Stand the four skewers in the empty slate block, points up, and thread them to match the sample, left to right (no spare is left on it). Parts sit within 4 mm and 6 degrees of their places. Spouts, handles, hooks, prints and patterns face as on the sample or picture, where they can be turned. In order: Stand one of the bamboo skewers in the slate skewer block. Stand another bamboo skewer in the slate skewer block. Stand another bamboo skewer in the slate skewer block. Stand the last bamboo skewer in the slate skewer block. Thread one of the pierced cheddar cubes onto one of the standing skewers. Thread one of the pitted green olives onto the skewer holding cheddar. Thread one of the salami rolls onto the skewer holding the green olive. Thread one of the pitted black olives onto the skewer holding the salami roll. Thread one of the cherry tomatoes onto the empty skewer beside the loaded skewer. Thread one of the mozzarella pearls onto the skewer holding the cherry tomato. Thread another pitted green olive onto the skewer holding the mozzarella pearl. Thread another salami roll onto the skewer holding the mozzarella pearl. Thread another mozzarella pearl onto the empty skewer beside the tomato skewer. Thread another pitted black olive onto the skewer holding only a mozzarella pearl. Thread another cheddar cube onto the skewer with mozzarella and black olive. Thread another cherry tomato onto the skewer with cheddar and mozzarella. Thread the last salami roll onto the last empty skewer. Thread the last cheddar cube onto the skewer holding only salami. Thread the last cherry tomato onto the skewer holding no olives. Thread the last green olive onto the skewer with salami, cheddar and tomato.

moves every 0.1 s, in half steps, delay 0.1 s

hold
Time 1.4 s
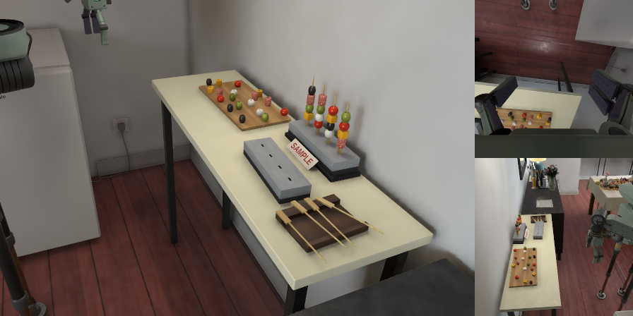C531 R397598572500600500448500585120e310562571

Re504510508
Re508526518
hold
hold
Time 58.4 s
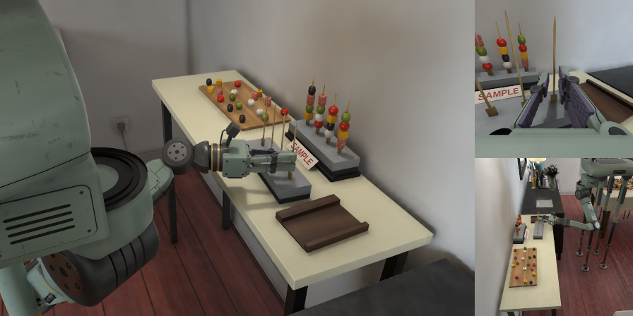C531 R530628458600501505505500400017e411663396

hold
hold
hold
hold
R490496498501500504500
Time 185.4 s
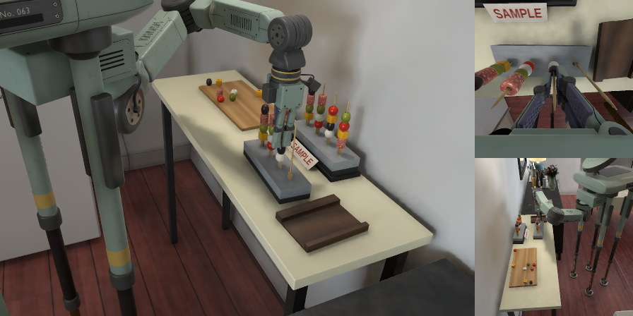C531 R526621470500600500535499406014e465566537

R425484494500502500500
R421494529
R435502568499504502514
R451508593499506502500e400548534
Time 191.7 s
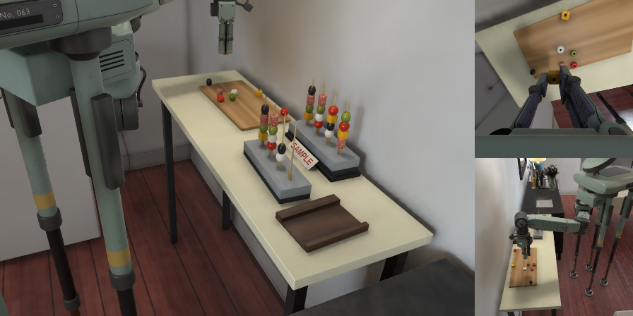C531 R492605592500600501515501401020e421570543

R528472400498494499500
R528482393498494499500
R528488393
R528492393498496499500
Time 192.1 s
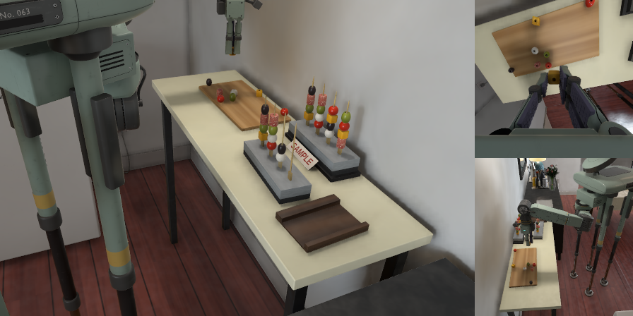C531 R499600569500600501518501402020e417566541

R530494394498494499500e503492497
R530492394496494499500
R528494393496494501500
R529494391497494501500
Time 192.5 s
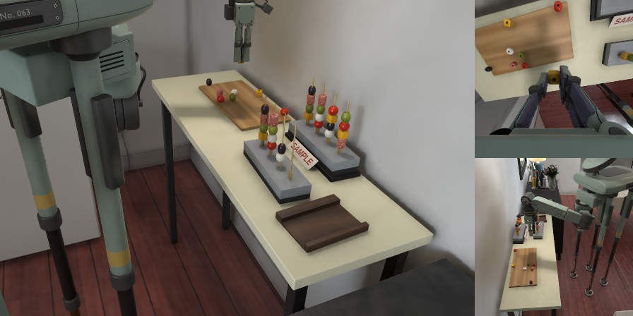C531 R505599547500600501523501403020e418563540

R531492390498496499500
R531492392498496499500
R529494391498494499500
R530492389498494499500e547488500
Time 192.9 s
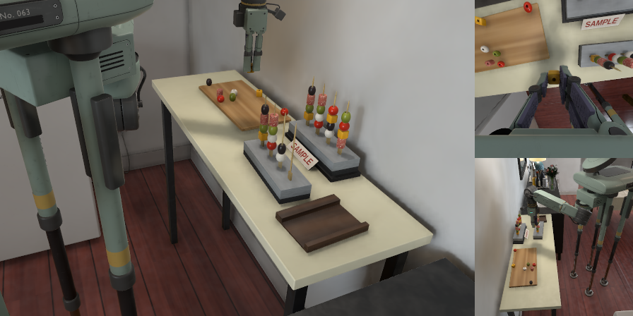C531 R511597524500600501526501403020e424557538

R530492389498496499500e560500505
R531494392498496499500e570508506
R531492392498494499500e577504500
R529492391498494499500e576492489
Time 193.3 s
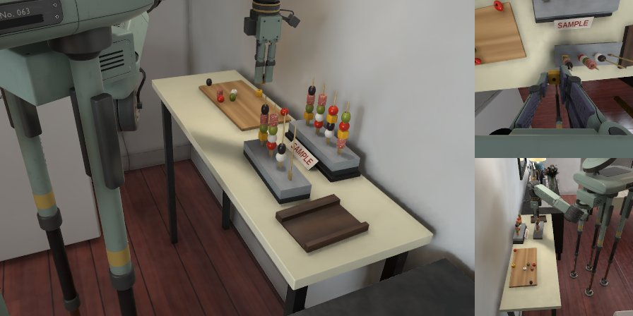C531 R518595500500600501530501405020e439557538

R528492393498496499500e581496487
R527492395498496499500e585496482
R526494405498496499500e587506483
R519496430498496499500e567508484
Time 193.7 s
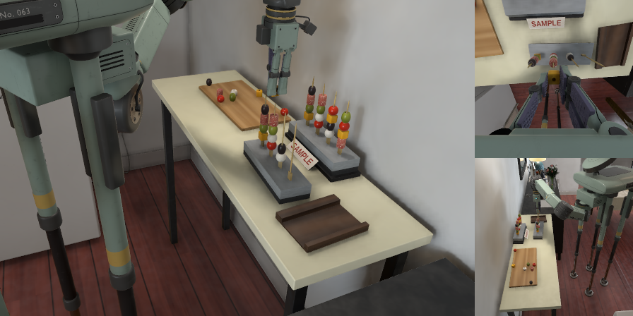C531 R524594478500600501533501406020e457556534

R511498459
R504498482
R503498492
R501500496500500500500
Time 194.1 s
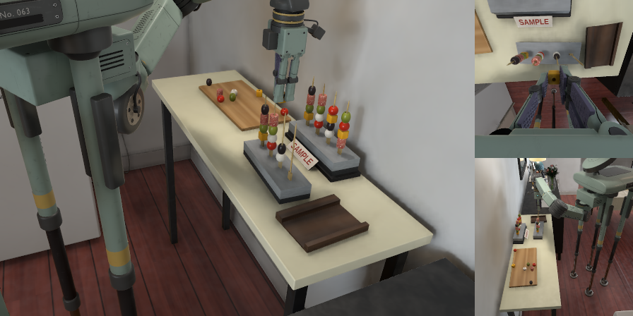C531 R525593472500600500534500406020e462555533

hold
R500500500
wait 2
R509510499
R517522495
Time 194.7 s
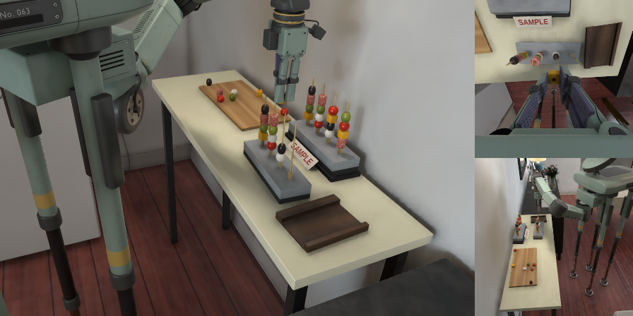C531 R525594472500600500534500406020e463555532

R517530495
R511532500
R504528499
R501522498500500500505
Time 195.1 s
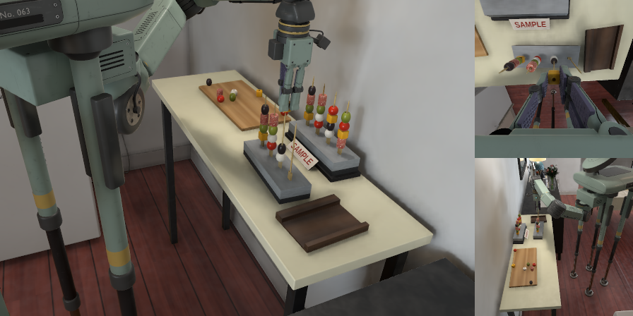C531 R528600471500600500534500406020e465558533

R500512500
hold
hold
R498498499
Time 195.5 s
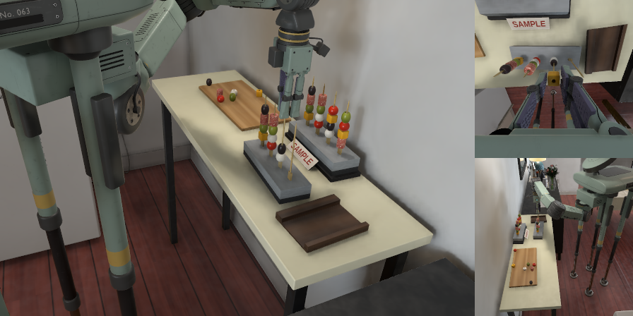C531 R528602471500600500534500406025e465558533

R496488499
R494476498
R494474498
R494478498
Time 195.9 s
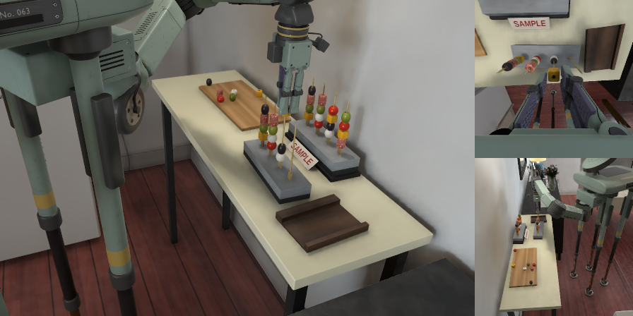C531 R527598471500600500534500406025e464556532

hold
hold
R500500500500500500483
hold
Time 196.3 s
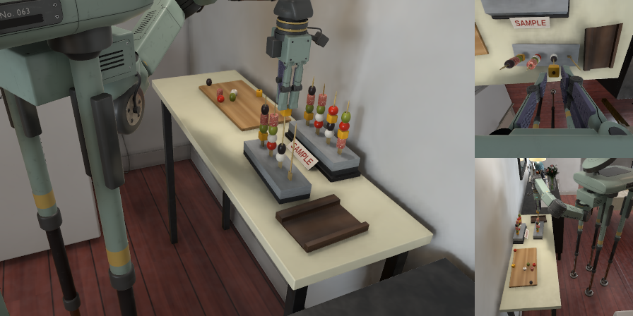C531 R527597471500600500534500406024e464556532

hold
hold
hold
hold
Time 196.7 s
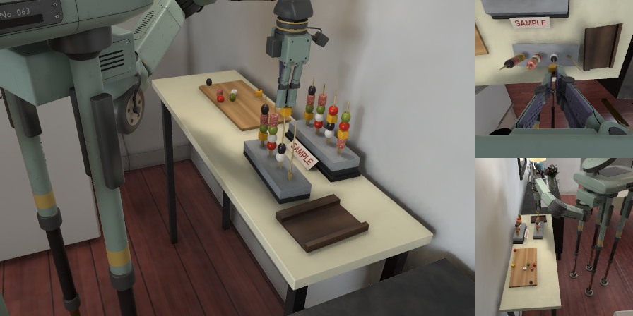C531 R527597471500600500534500406006e464556532

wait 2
R500506500
R500514500
R500522500
R500532500
R499552502
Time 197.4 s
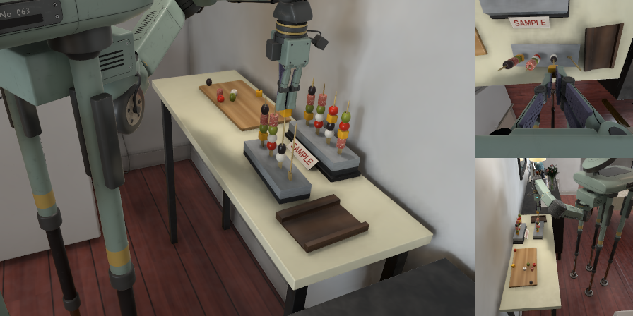C531 R527599471501600500534500406006e464557533

R499570502e505534515
R500574500
R500570500
R500552500
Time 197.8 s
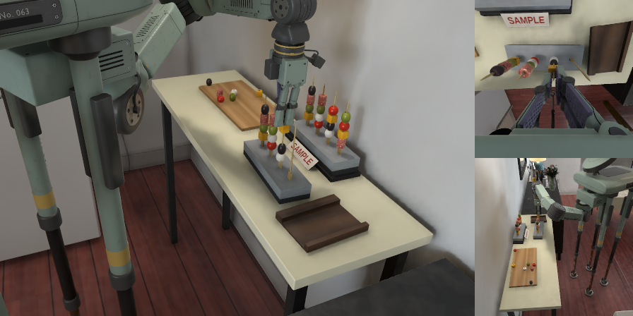C531 R527612471500600500534500406006e465563535

R499534502
R497520501
hold
hold
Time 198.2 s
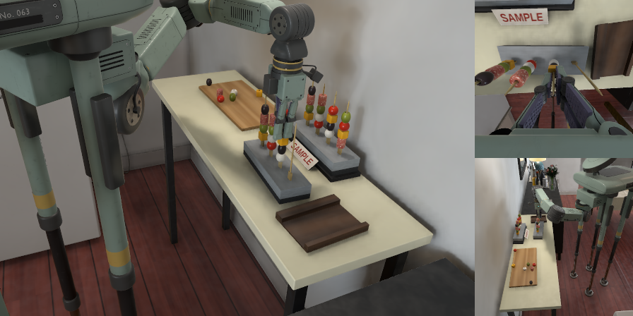C531 R527617471500600500534500406006e465564536

hold
R504494501499500502510
R511482504
R539478514
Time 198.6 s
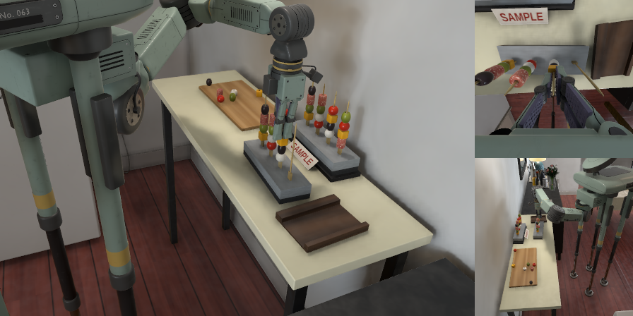C531 R527616471500600500534500406007e465564536

R566484530500502500500
R560500558501512498500
R538510584501524496519
R516516597500532494500
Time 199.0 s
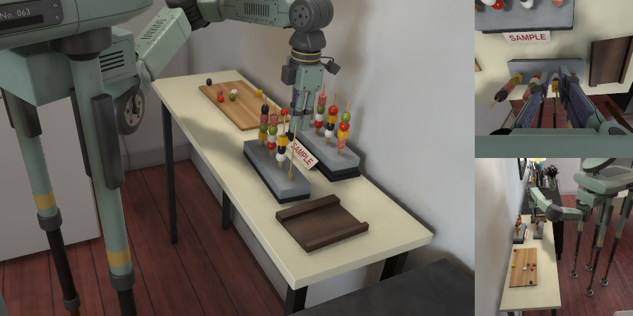C531 R538614480500600500528500404017e467567536

R505520602500536494500
R500520600502536494500
R498520599502536494500
R499520597500536494500
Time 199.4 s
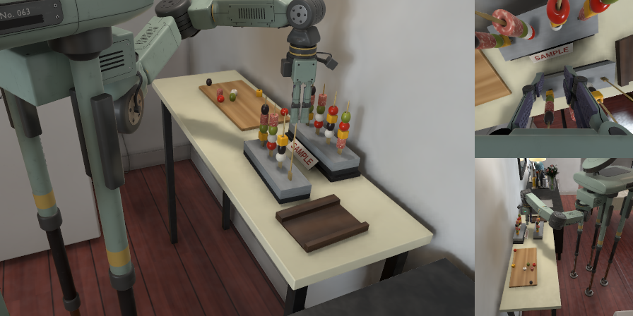C531 R540618502504600500502499400035e456575543

R499520597499536496500
R500520600501536496500
R501520598502536494500
R500520600500536494500
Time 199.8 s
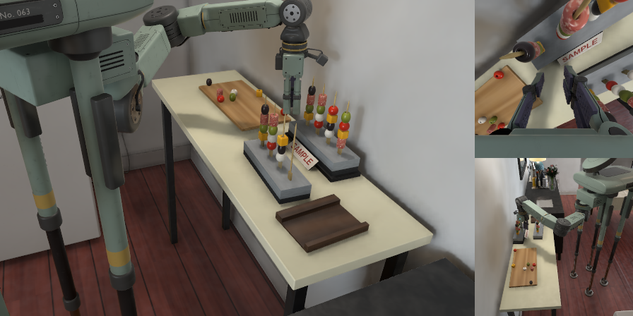C531 R539623523507600498476499403035e448583546

R501520598499536496500
R500520600499536496500
R501524598499536496500
R500530589499532496500
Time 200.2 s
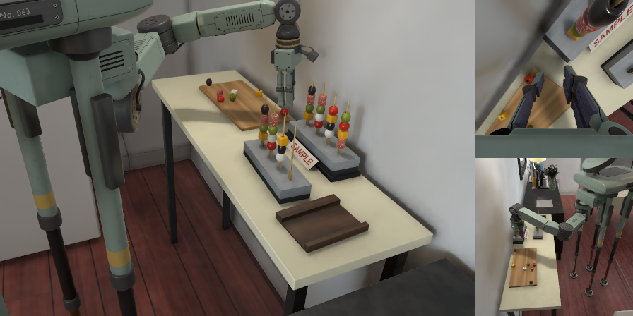C531 R539627545510599494451499413035e445589547

R500534577499528497500
R501532551499518497500
R501524522501508498500
R500516506
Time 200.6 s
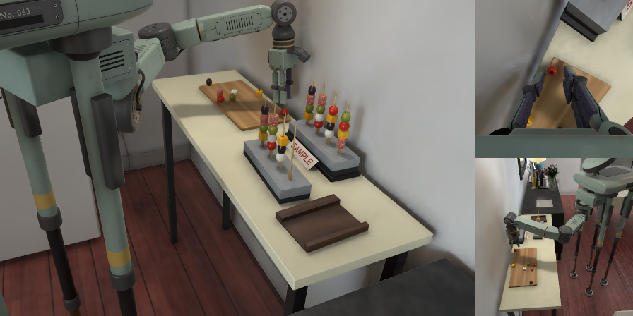C531 R539634559511599490437499423035e446593548

R501506503
R502502501
hold
R500500500500502500500
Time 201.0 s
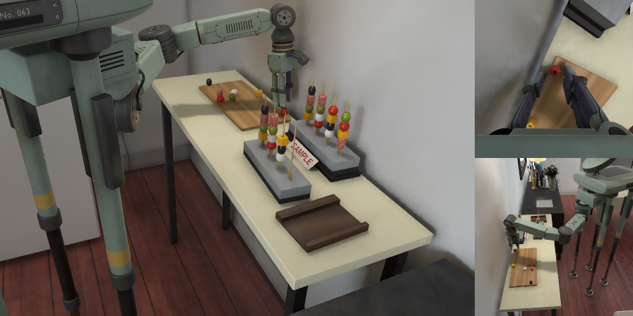C531 R539635559511599491436500423035e446593548

hold
hold
hold
R501510498
R501520496
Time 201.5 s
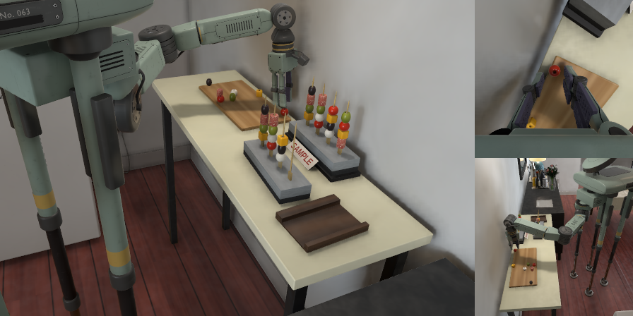C531 R539635559510599491436500424035e446594548

R501528496e497520501
R503532497e499526504
R503528497
R503520499
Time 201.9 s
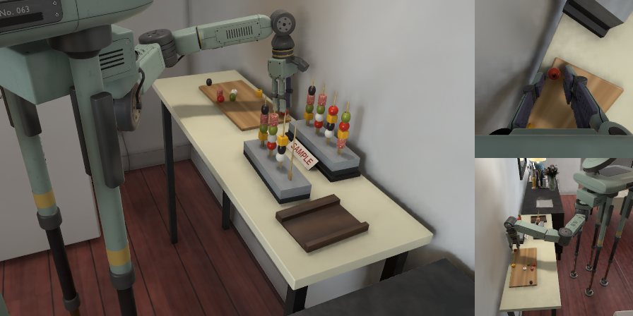C531 R539642559511599491436500424035e446598548

R500508500
hold
R500500500
R500500500500498500487
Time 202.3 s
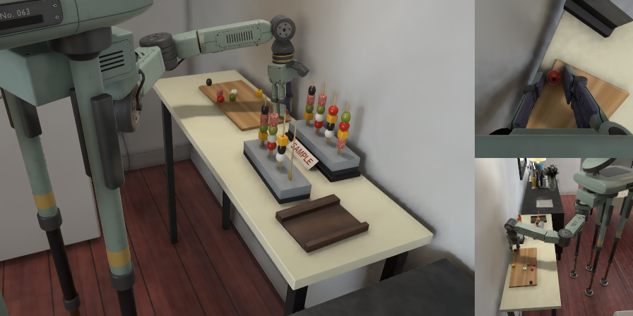C531 R539643559510599491436500424035e445599548

hold
R500500500
hold
hold
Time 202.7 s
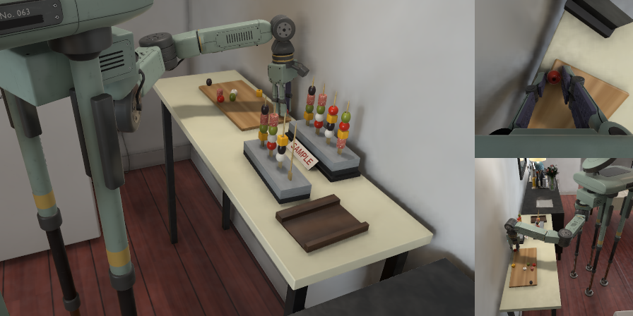C531 R539643558511599491436500423023e445599548

hold
hold
hold
R497484501
R496466501
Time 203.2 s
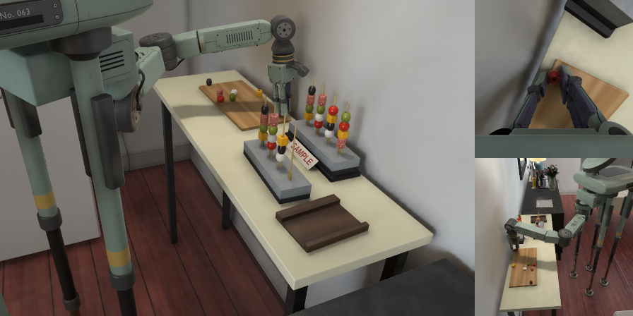C531 R539643558510599491436500423023e445598548

R491436495500498500500
R488416485500496500500
R484404469500490500500
R481406453500482500500e481438495
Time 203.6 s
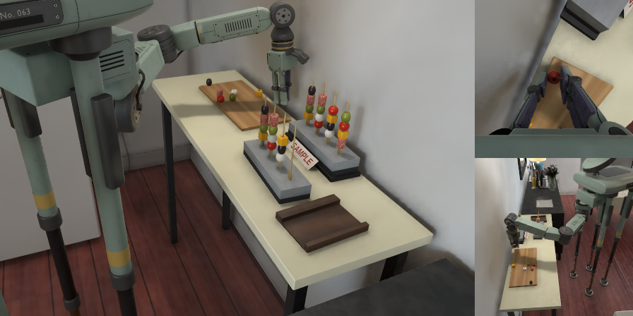C531 R537628556511599491438500421023e444589548

R483420434500476500500e476428491
R484430420500472500500e478438490
R483444407499470502500e483452489
R484454403497466501500
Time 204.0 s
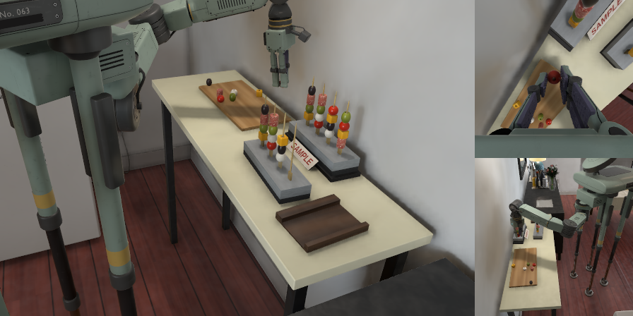C531 R534611541513599494454501411023e439576546

R486462399498464499500
R489468396498464499500
R488474393497464501500e512470490
R490476394497464501500e519470488
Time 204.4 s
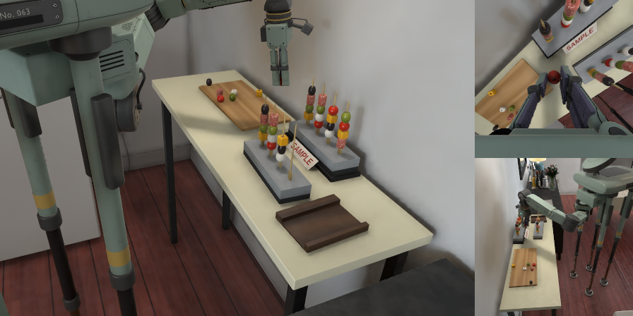C531 R531604519514599498479501402023e439568543

R488476391498464499500e520456480
R488474393500464500500e529458479
R488474393499464502500e547476483
R490474394497464501500e554478481
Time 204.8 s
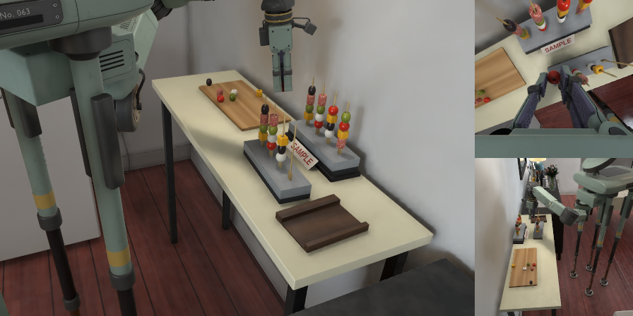C531 R528598496514599502506501400023e446560539

R490476399498464499500e559482479
R490478411498468499500e557484478
R493486436498478499500e545490482
R497492461497486501500e532496488
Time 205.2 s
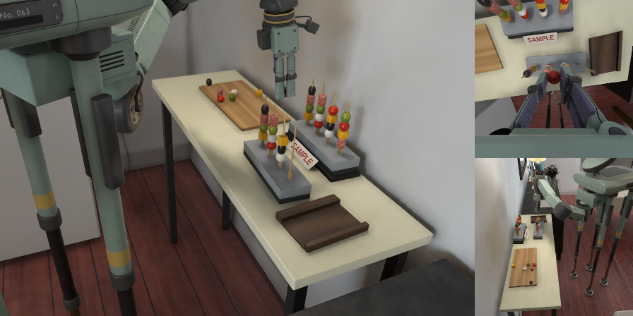C531 R526593476514599505530500405023e457556534

R498496482e522508497
R499496491500498500500e518514502
hold
hold
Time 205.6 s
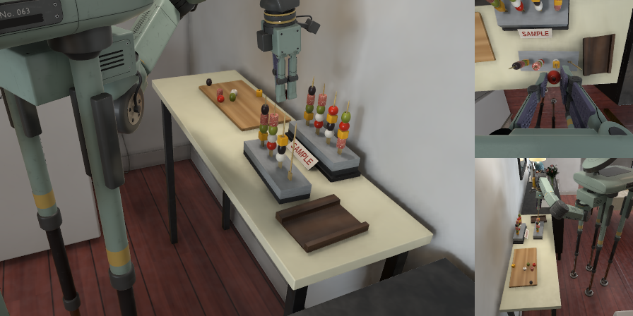C531 R526592472513599505534500406023e461557534

hold
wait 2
R503508499499498504500
R507514498499498508500
R512524496498500512500
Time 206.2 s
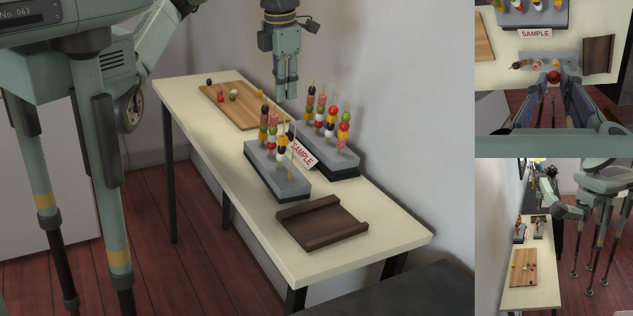C531 R526593472511599504535500406023e462557534

R512532496497500514500
R510532497498500510500
R503524499
R500520500
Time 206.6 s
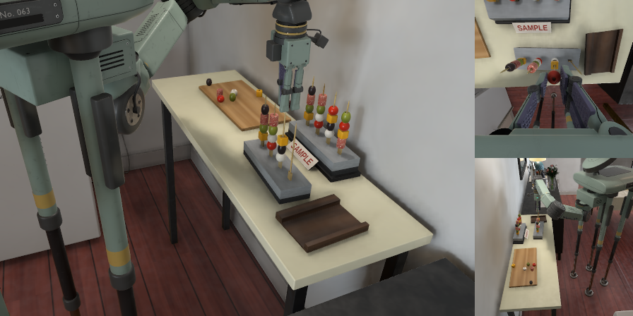C531 R528600471503600503535502406023e466559533

R499516502500500500507
R500510500
hold
hold
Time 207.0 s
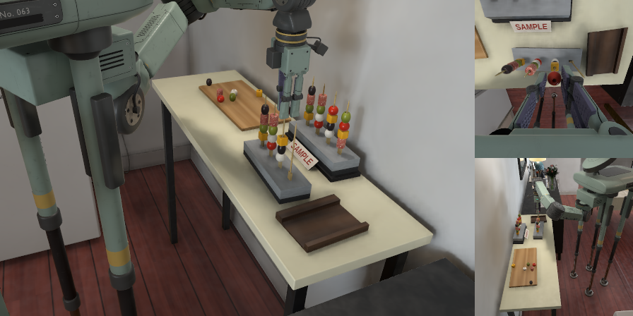C531 R528602471503600503535502406030e466560534

R500498500
R498486499497500501500
R494474498494500504500
R492472497496500505500
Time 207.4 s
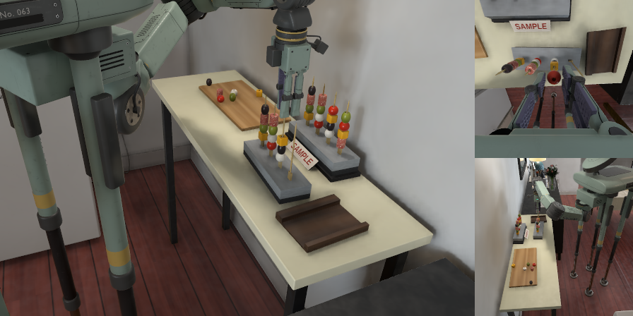C531 R528599471502600501535501406030e466560534

R494478498497500503478
hold
R500496500499500502500
hold
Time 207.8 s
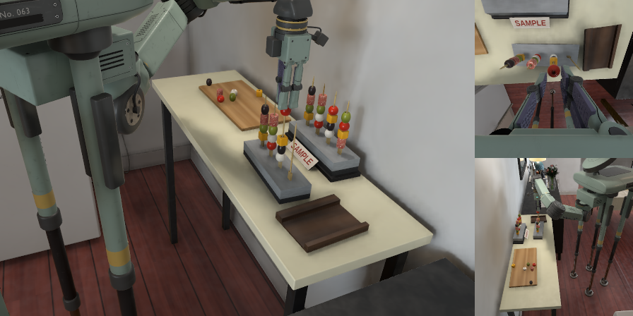C531 R527596471500600500535500406017e466559533

hold
hold
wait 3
R500508500
R498518499
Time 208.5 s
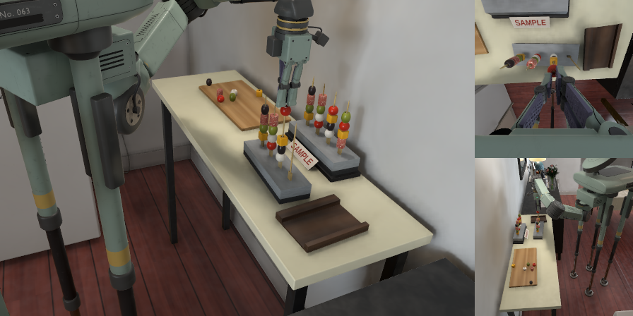C531 R527597471500600500535500406006e466559533

R498528499
R500538500
R502556501e504530512
R502566501e506534513
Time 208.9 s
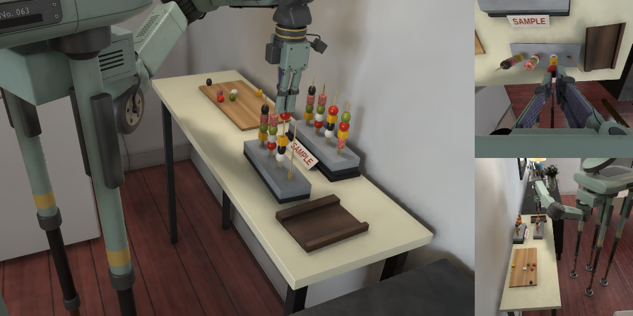C531 R527603471500600500535500406006e466562535

R500554500
R500536500
R500520500
hold
